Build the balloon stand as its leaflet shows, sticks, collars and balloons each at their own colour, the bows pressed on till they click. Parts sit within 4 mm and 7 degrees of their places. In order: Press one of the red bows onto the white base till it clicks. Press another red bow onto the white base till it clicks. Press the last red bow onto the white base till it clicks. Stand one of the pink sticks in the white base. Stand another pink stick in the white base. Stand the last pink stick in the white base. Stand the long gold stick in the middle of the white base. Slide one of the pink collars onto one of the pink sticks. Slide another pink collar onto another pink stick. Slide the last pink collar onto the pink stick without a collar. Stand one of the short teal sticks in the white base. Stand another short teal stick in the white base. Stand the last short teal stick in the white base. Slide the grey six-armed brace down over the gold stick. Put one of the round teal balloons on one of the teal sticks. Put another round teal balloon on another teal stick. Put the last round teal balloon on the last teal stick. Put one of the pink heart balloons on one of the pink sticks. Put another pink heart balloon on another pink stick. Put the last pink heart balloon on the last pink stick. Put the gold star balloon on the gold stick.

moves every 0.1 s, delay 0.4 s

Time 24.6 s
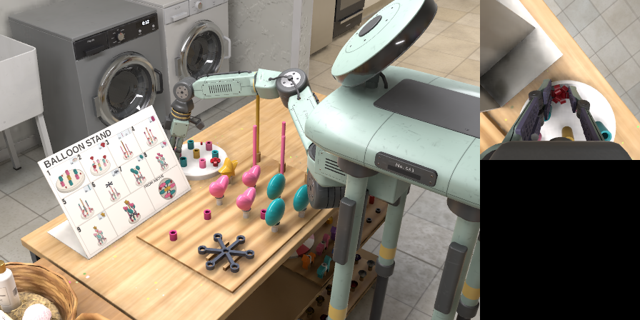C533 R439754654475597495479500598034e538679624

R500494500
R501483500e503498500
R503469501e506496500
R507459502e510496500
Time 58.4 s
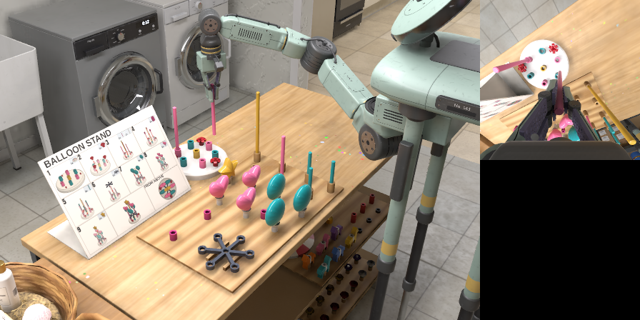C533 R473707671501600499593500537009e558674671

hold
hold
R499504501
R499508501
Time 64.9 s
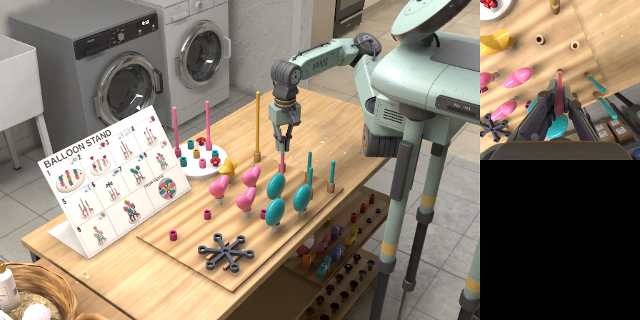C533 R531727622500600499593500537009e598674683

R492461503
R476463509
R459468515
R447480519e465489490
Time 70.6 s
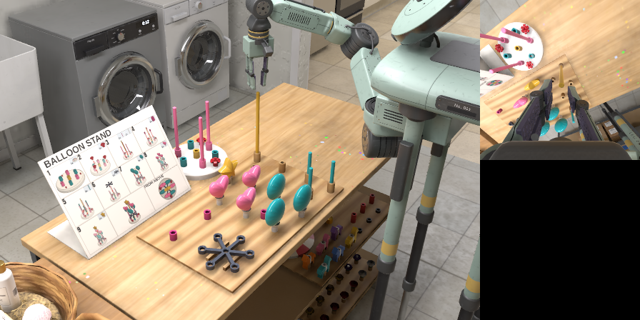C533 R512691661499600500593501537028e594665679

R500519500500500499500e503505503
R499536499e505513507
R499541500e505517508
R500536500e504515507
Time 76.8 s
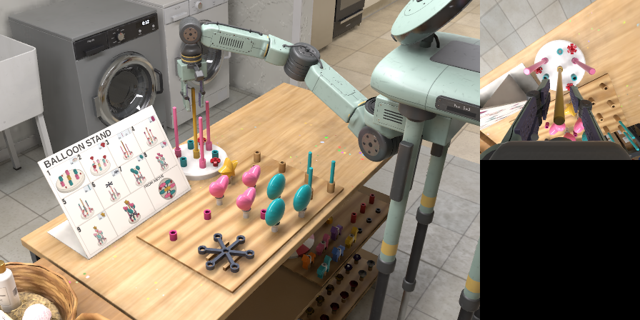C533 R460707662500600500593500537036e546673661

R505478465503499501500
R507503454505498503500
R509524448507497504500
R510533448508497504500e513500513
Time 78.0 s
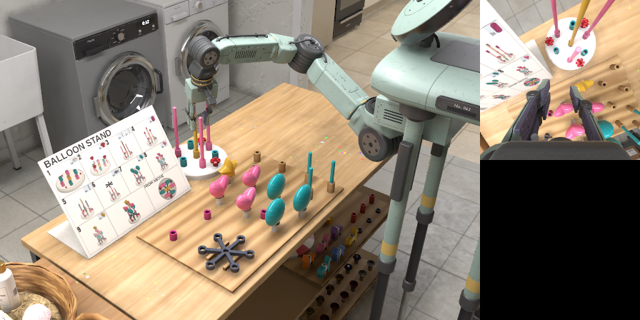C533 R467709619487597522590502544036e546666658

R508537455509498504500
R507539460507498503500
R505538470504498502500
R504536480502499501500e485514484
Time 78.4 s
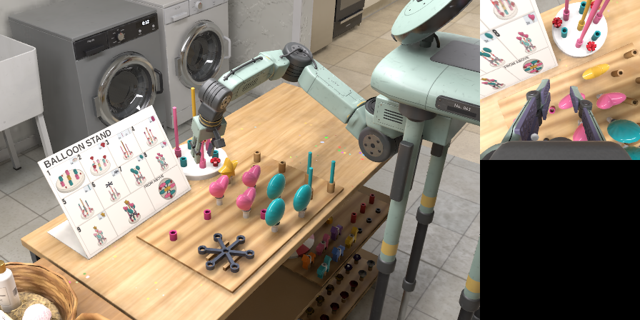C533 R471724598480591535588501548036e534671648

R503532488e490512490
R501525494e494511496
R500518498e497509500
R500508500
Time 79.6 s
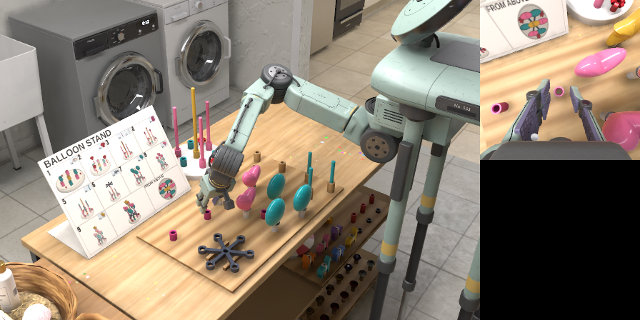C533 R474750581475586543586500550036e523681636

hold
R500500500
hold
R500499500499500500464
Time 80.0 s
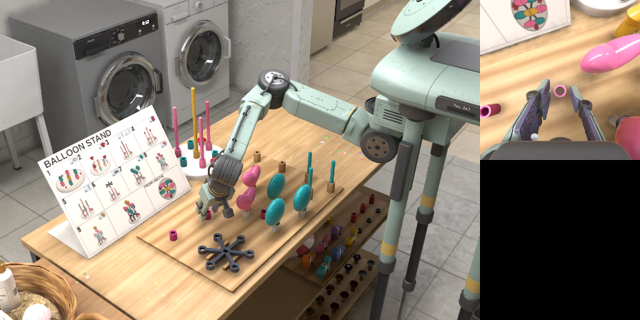C533 R474758580475586544586500550036e522685636

R500500500
R500500500500500500500
hold
hold
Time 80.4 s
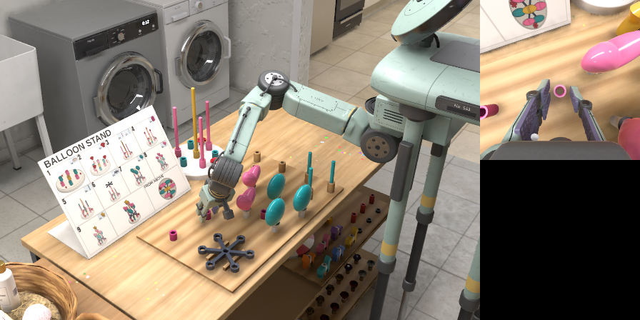C533 R474758580475587543586500550036e522685636

hold
hold
hold
R500498500
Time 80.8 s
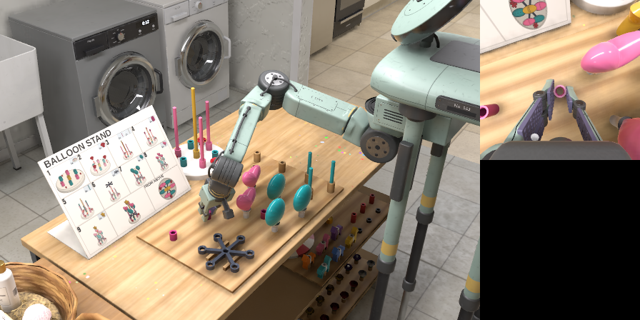C533 R474758580475587543586500550020e522686636

R500490500e502491499
R500479500
R500467500
R500459503
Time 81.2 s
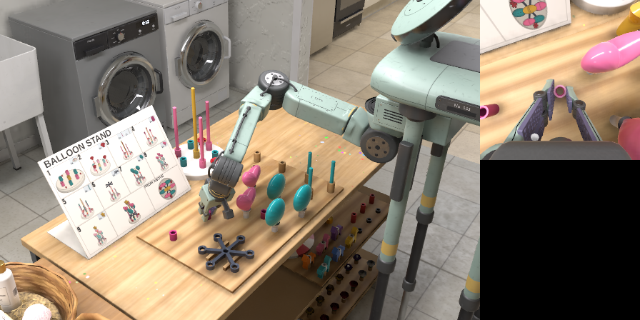C533 R474758580475587543586500550020e522685636

R499453513e514475509
R498451525e520473516
R496452536e525476523
R495457544e528481527
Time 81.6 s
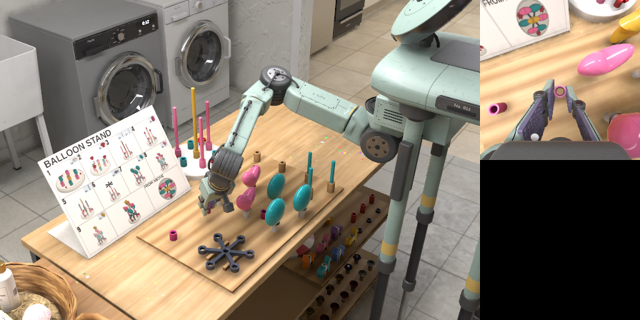C533 R474748580474587543586501550020e524679637

R495462549501499500500
R495463552501499500500
R495466551
R495466553e529489523
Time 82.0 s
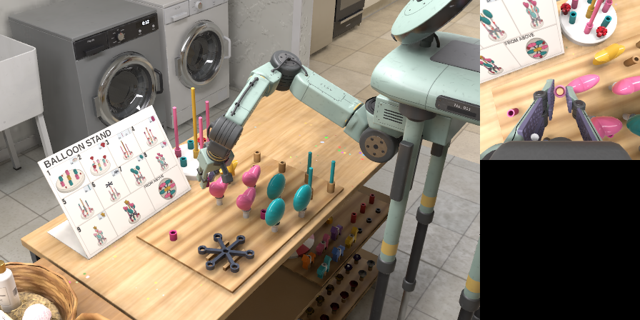C533 R473728592475587542586501551020e534669645

R495467553501499500500e528490520
R495469550e524495517
R495473549e516508518
R496480544e512511516
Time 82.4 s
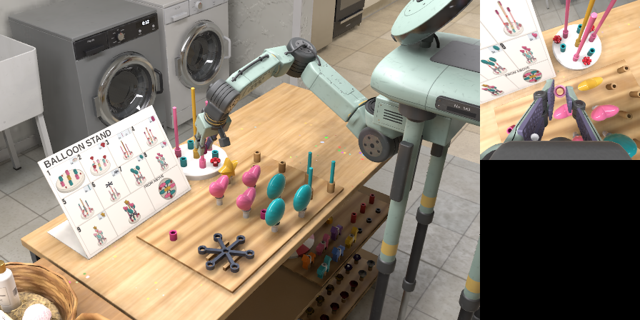C533 R470713613474587542586500552020e546665657

R496492539
R496502532501499500500
R497512520
R499516508
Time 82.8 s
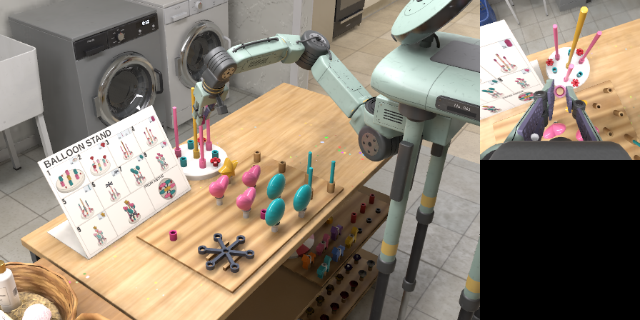C533 R468701633474587542585500553020e554666664

R500512502
hold
hold
hold
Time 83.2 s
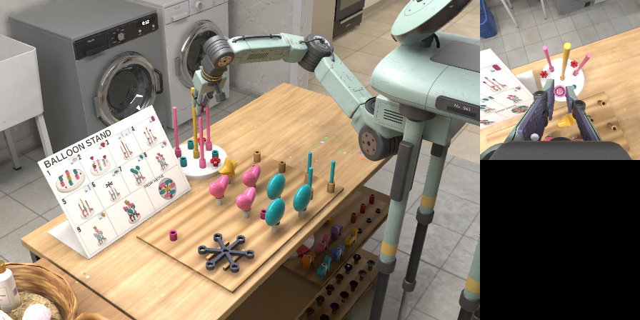C533 R467703645474587542585500553020e557670668

R499503500
R498507500
R498510500
R499512500
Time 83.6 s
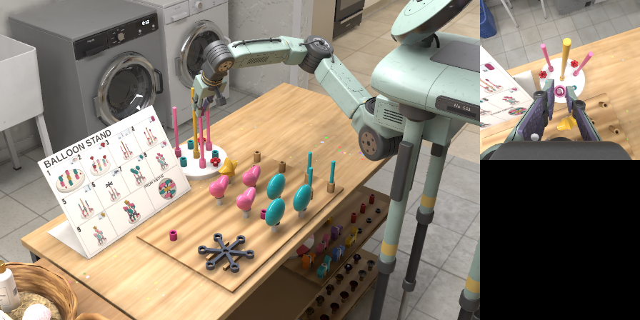C533 R467705645473586543585500553020e557670668

R500519500e501506504
R500528500e501509505
R500538500e500515507
R500546500e498521508
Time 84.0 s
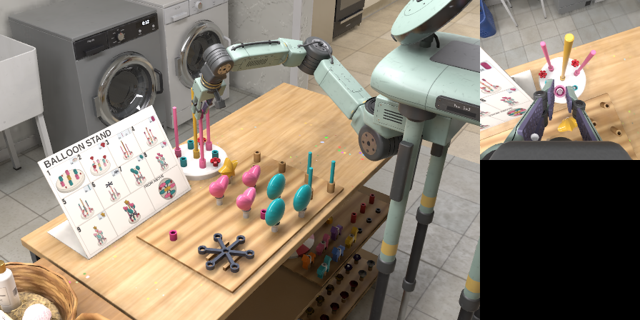C533 R466708645473586543585500553020e556672669

R500550500e498523508
R500550499e498523507
R500544499e497522505
R500536499e498518504
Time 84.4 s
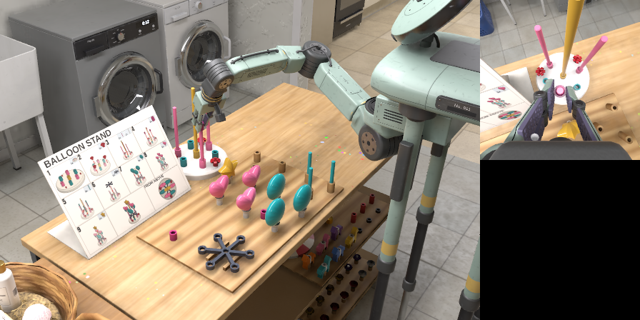C533 R466723645474586543585500553020e556678671

R500527500e499513503
R500519500e500507502
R500512500
R501507500
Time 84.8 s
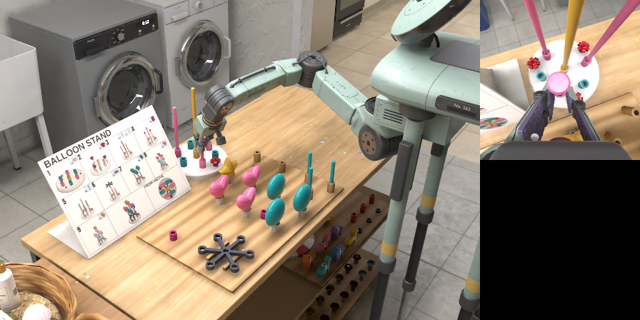C533 R466741645474586543585500553020e554687673

hold
hold
hold
hold
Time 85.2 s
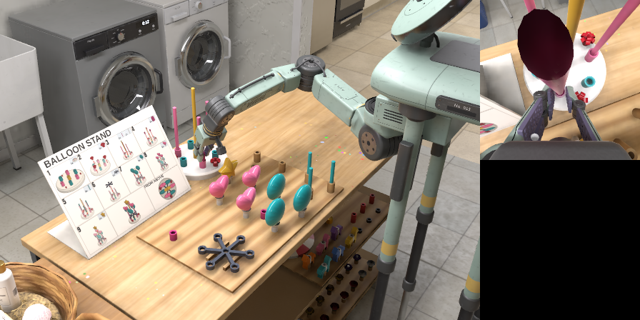C533 R466747645473586543585500553020e554689674

R499500500500501500516
hold
hold
hold
hold
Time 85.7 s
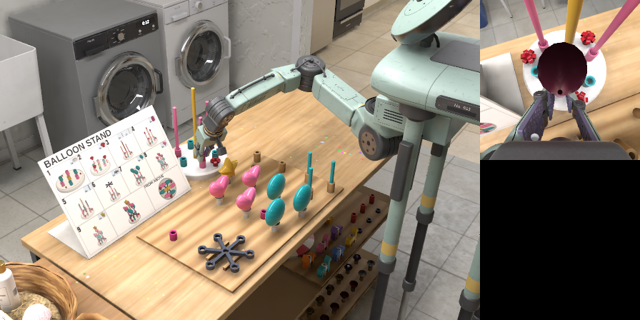C533 R467747645473586543585500553020e554689674

hold
R501500499
R506497491
R511492484
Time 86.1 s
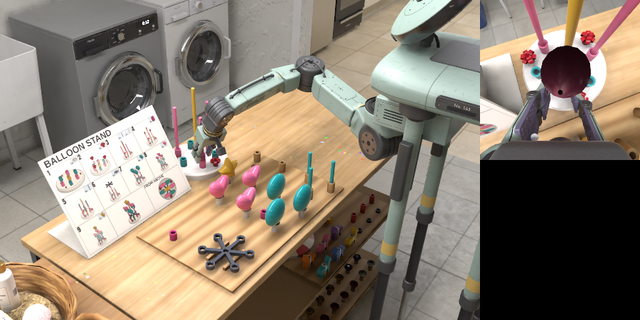C533 R466747645474586543585500553036e554689674

R511479481
R507470480500499500500e498483494
R498472467499494499500e489484488
R491482452498488498500e478490481
R486493442498482497500e473498479
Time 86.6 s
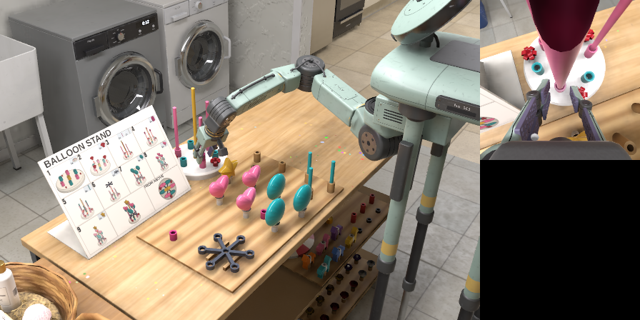C533 R469745641473586543585500553036e554687673

R484498438498478497500e472503478
R484502437498476498500e473506478
R484504438498476499500e475506478
R484504437498475500500e476505477
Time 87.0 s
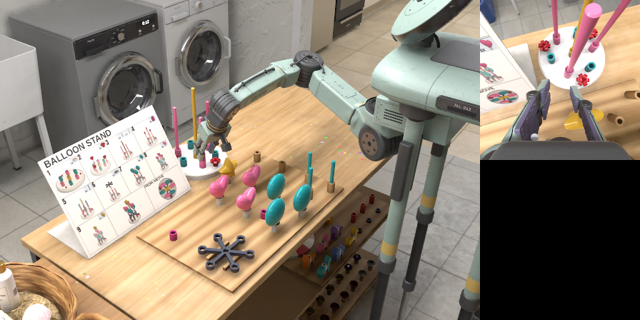C533 R468735625470587538578500562036e547683667

R485505438499475501500e477506476
R485505439500476503500e477507474
R485507440500477503500e479508475
R486509445500479503500e481509476
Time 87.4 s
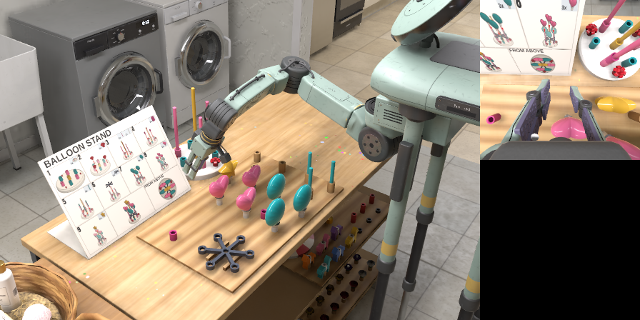C533 R461736599462589525553499585036e536685657

R488513451500482503500e483510477
R491518462500488503500
R493521472500494502500
R495522483
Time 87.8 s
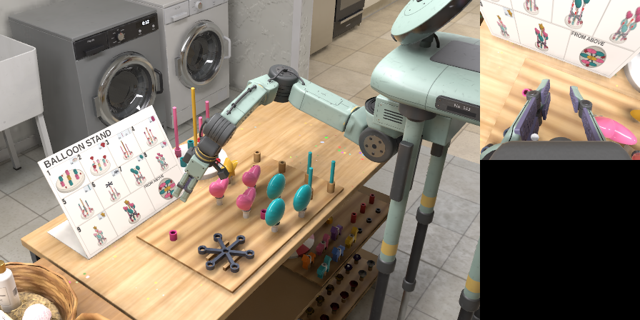C533 R455738574454588510522500598036e526688645

R497519492500499501500
R499511497
hold
R500500500
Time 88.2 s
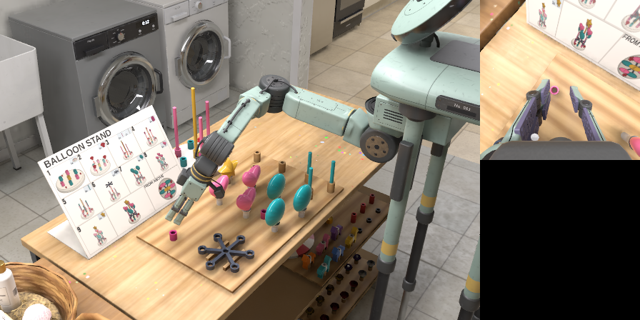C533 R452746559451587504508500600036e521693638

hold
R500502501
R500511501
R499520501499501499500e499507500
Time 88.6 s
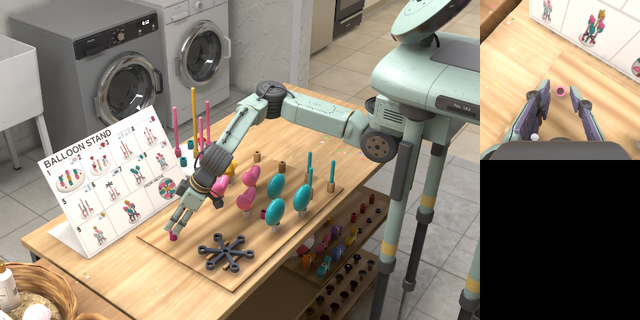C533 R452750558450586504507500600036e521694637

R499522501
R500515501
R501508500
hold
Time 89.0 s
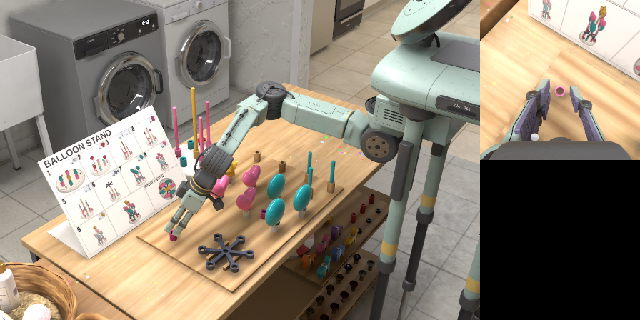C533 R451754558450587504507500600036e520696637

hold
hold
R500500500500500500464
hold
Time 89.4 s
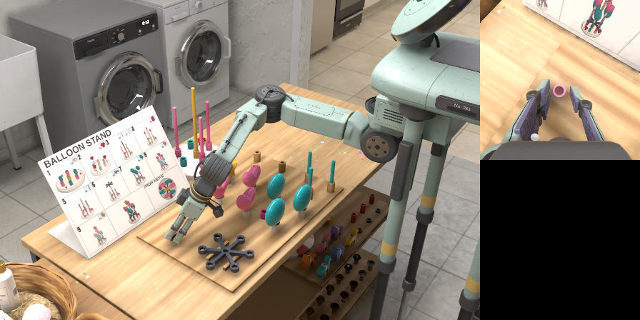C533 R451758558451587503508501600036e520698638

hold
hold
hold
hold
hold
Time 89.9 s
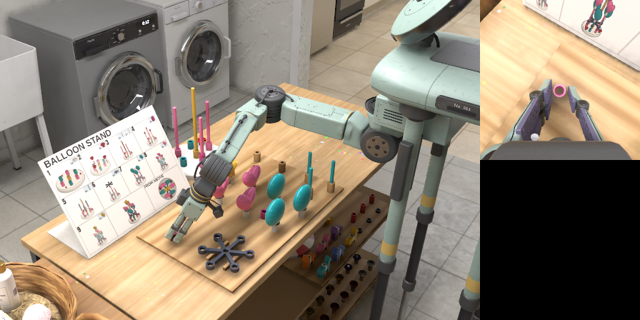C533 R451758558451587503508501600021e520698638

hold
R500494501
R500483501
R503473507
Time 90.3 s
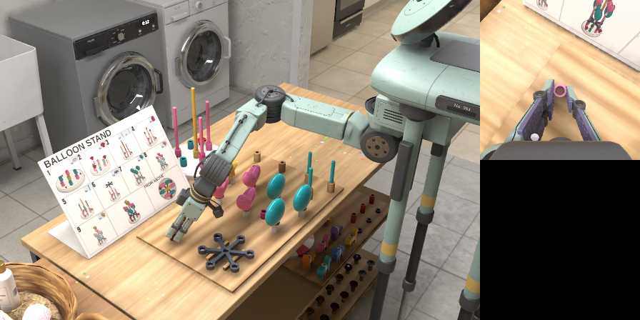C533 R451758558451587503508501600020e520698638

R508466515e511480515
R513465527500499500500
R519464538
R523468546500499500500e532485541
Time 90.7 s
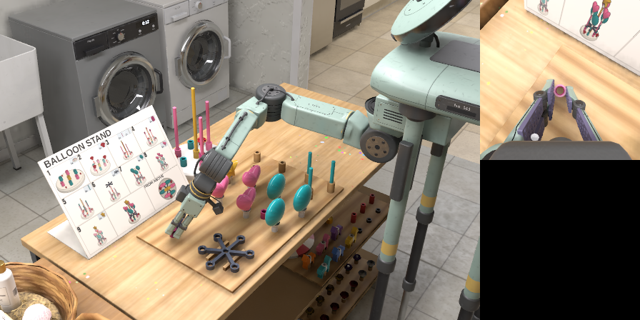C533 R452752559450587503508501600020e521696639

R525471552500498500500e539486544
R525474553e542490542
R525475554501498499500e544495540
R523476554e545497536
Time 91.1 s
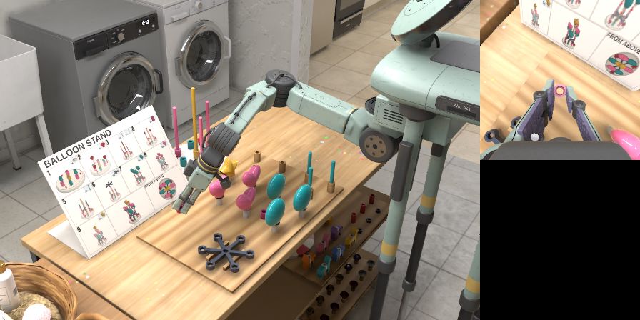C533 R459738574450586503506501600020e531688653

R521476556500499499500e547499533
R518475559500498499500e549501530
R514474559e546502525
R509475558500498500500e541505520
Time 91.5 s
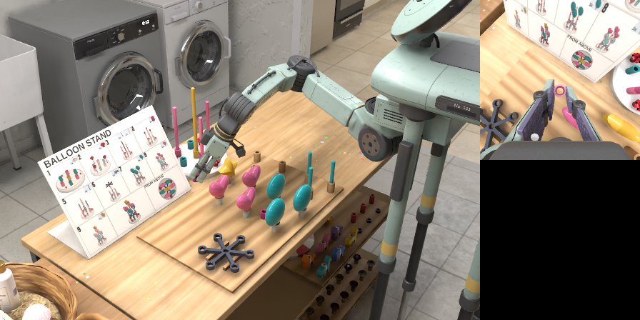C533 R469727596450586501503500600020e549685669

R506475559e537505516
R503475562501499500500e532504512
R499475560501498500500e524503508
R496476558e517501505
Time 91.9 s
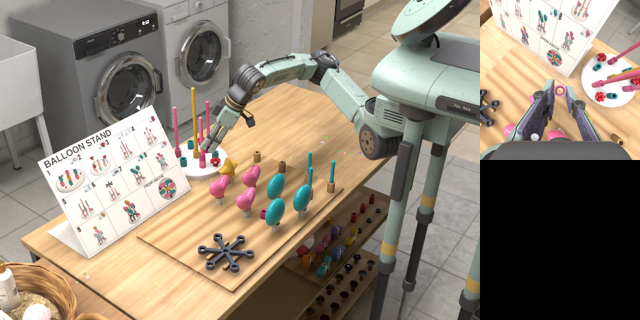C533 R475717619450587500501501600020e568686680

R494476559500499500500e512499503
R494479557500499500500e509499502
R494484553
R495492545501500501500
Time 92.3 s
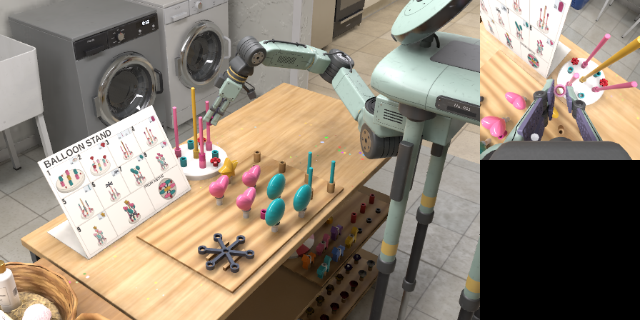C533 R475706644450587499498500600020e579688684

R495501539
R497510529
R498516517
R499514507501500500500
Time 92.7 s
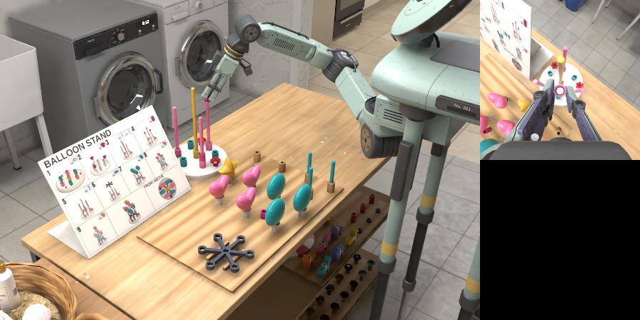C533 R473699666450587498496501600020e581688685

R499507502
R500502500
hold
hold
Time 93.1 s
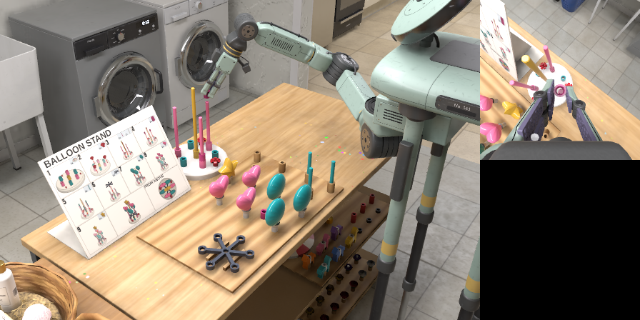C533 R472704675450587498497500600020e582692686

R500504500e501498500
R500508500
R500511501
R500513500
R500519500
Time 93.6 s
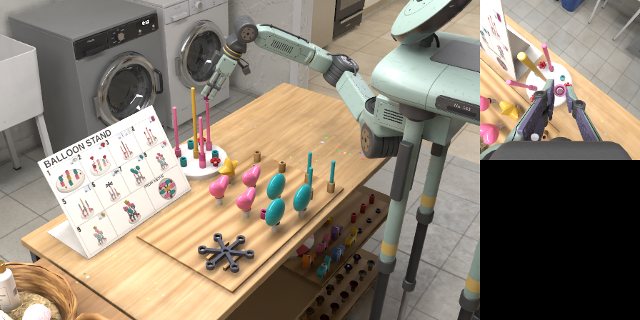C533 R472705675450587499497500600020e582692686

R500527500
R499538500e506519503
R500546500e507523503
R500549500e509528503
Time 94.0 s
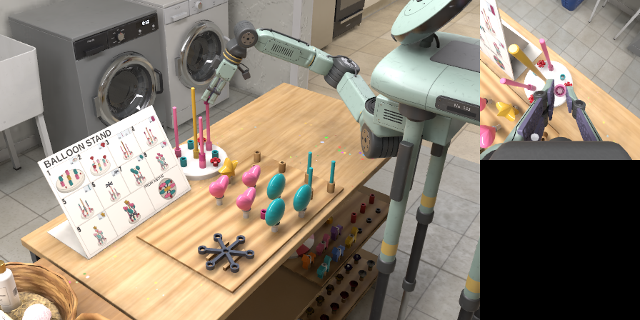C533 R472711675450587499497500600020e584696687

R500550500
R500545500
R501537500e506519500
R500526500e505512500
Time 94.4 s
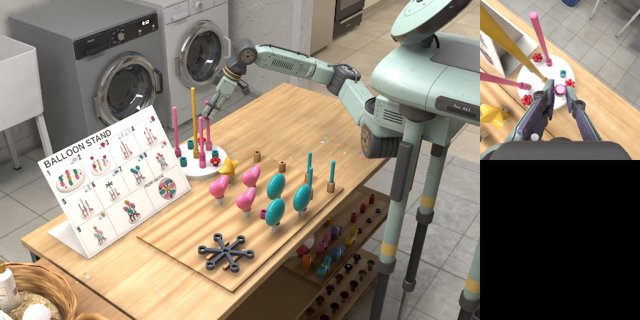C533 R471729675450587499497500600020e587705688

R500519500e504508500
R500512500
R501506500
R500502500
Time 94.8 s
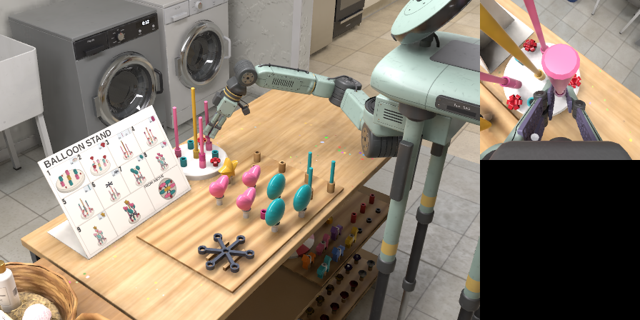C533 R471744675450586499497500600020e589714688

hold
hold
R500501500
R500501500500500500513
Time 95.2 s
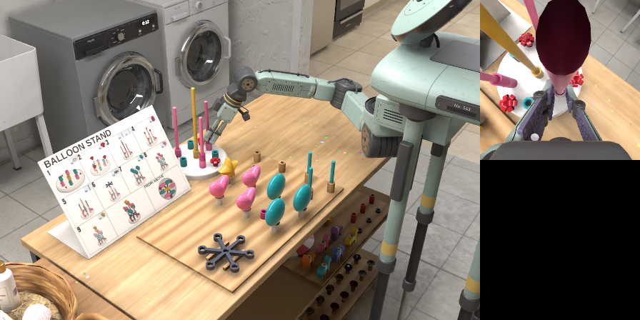C533 R472748675450586499497500600020e589716688

hold
hold
hold
hold
hold
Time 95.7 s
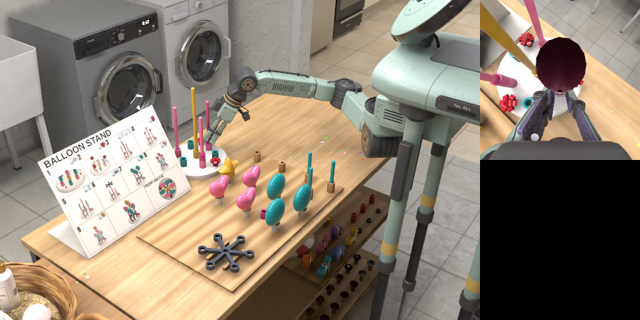C533 R472748675450587499497500600021e589716688

R506498500
R515495500
R521486501
R519473501
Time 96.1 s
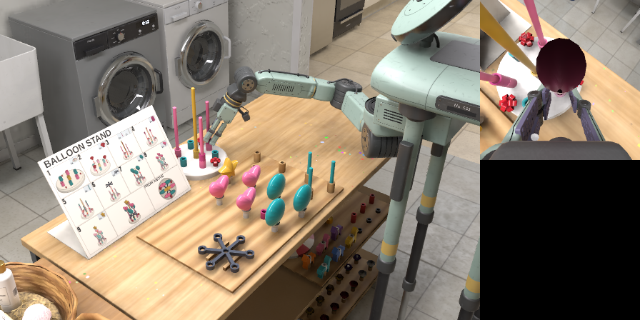C533 R472748675450587499497500600033e589716688

R517467489500500498500e508480502
R517470469500499496500e500475501
R519480452500499493500
R521488442500499489500
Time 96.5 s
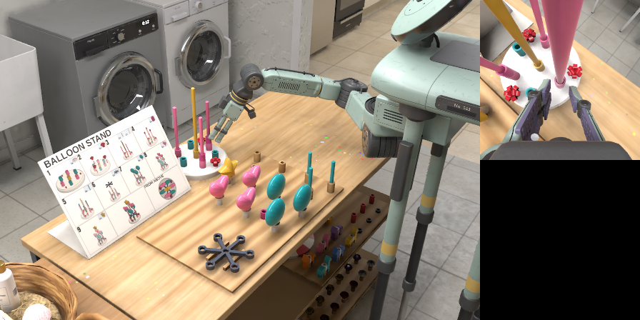C533 R478742675450586499497500600033e595714689

R522495439500499486500e477474497
R522497439500499485500e471471494
R522498440501500485500e467473492
R522498439501499486500e463475489
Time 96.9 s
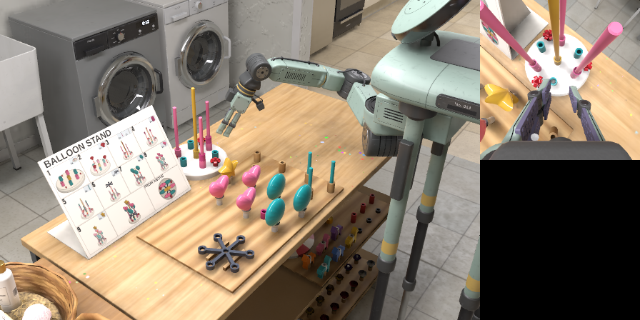C533 R487733658458591499496499600033e593705689

R523499438500499486500e460478486
R523499438500499485500e457479483
R523499439500499485500e455480479
R523499438500499485500e454481476
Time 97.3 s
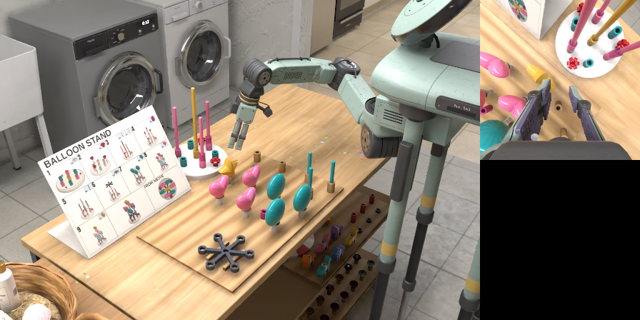C533 R496732633476597500495499600033e581694686

R523501438500499486500e454485473
R522504441500500487500e455489470
R520512445499500489500e459496471
R516521455499500493500e468502477
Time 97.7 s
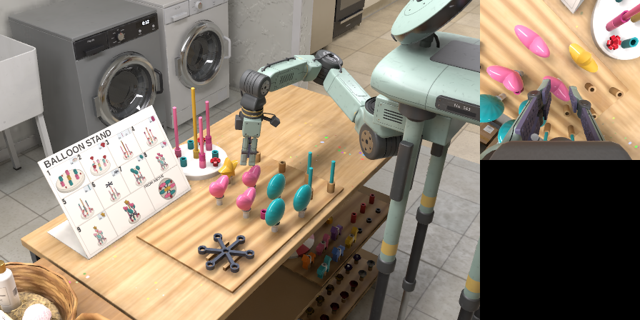C533 R506731608496600501494499600033e563685678

R511530469499499496500e477509485
R506534484
R502532495
R500526499
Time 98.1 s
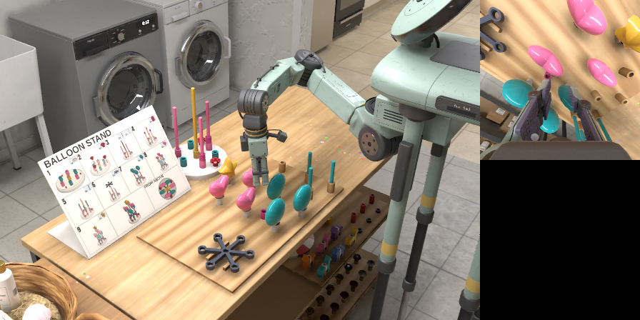C533 R514736586511599502494499600033e547682666

R500517500
R500507500
R500502500
hold
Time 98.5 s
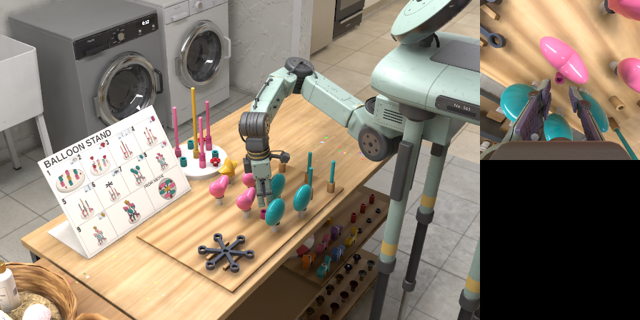C533 R515749582512599501493500600033e543688665

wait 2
R499508500500501500497
R499515501
R499516500
R500511500
